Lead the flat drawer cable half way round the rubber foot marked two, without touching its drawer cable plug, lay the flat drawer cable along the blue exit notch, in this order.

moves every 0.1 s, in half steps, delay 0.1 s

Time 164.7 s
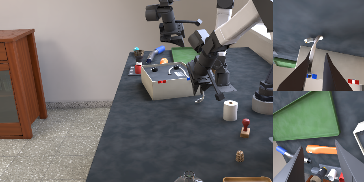C520 R553578628522584549485553416060 L553609537485576563403499477029

L500412497500502503515
L503394489504500504500
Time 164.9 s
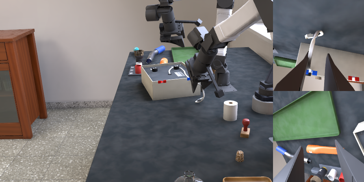C520 R553578628522584549485553416060 L553606538485577562403499478042

L504378484507500504517
L504368479510500504500
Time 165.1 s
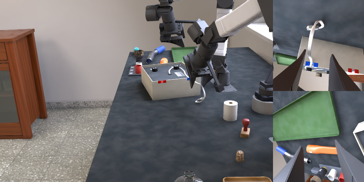C520 R553578628522584549485553416060 L553600537485576563403499478057

L507368476510500504512
L509380473509502503500
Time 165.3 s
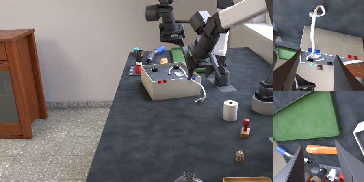C520 R553578628522584549485553416060 L553590537483574565403498477073

L511398469507502501500
L512428473
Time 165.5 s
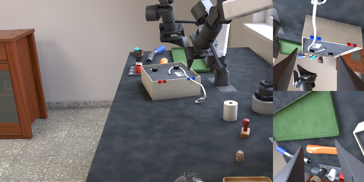C520 R553578628522584549485553416060 L553582536482571568403497477075

hold
hold
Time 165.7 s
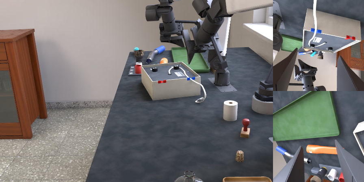C520 R553578628522584549485553416060 L553576535481570569403496477075

hold
hold
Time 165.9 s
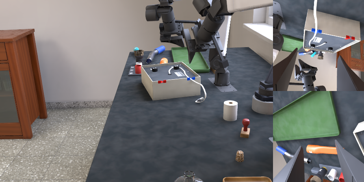C520 R553578628522584549485553416060 L554576534482571568403497477075

hold
hold
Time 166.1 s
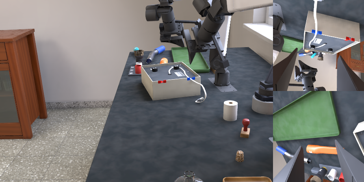C520 R553578628522584549485553416060 L554577533482572567403497477075

hold
hold
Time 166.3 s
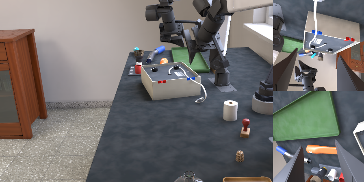C520 R553578628522584549485553416060 L554577533482572567403497477075

hold
hold
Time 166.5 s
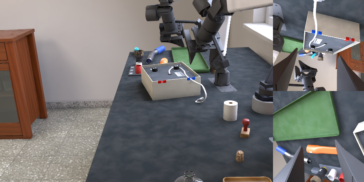C520 R553578628522584549485553416060 L554577533482572567403497477075

hold
hold
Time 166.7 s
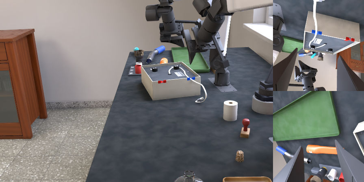C520 R553578628522584549485553416060 L554577533482572567403497477075

hold
hold
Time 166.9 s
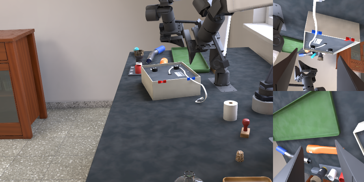C520 R553578628522584549485553416060 L554577533482572567403497477075

hold
hold
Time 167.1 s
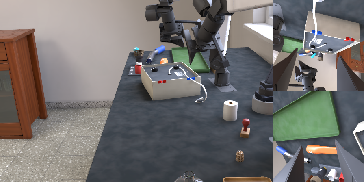C520 R553578628522584549485553416060 L554577533482572567403497477075

hold
hold
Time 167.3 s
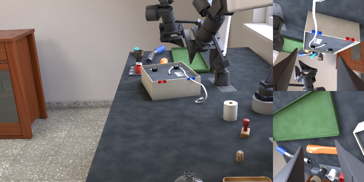C520 R553578628522584549485553416060 L554577533482572567403497477075

done
